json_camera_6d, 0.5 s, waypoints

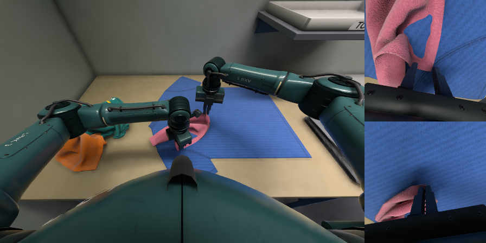R 112 -48 608, 1 65 76, 99 10 -9, 4. L -14 89 543, -3 59 81, 44 73 -52, 34. Base. Head 0 50. Camera 1310, 0 -64 -77
{"right": {"position": [0.112, -0.048, 0.608], "rotation": [0.139, -0.755, 0.641, 0.990, 0.102, -0.094], "gripper": 0.004}, "left": {"position": [-0.014, 0.089, 0.543], "rotation": [0.900, -0.335, 0.279, 0.435, 0.733, -0.522], "gripper": 0.034}, "base": [0.000, 0.000, 0.000], "head": [-0.001, 0.872]}

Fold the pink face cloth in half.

{"right": {"position": [0.112, -0.048, 0.608], "rotation": [0.142, -0.755, 0.640, 0.990, 0.104, -0.096], "gripper": 0.000}, "left": {"position": [-0.013, 0.099, 0.554], "rotation": [0.925, -0.293, 0.243, 0.380, 0.752, -0.538], "gripper": 0.034}, "base": [0.000, 0.000, 0.000], "head": [-0.001, 0.871]}
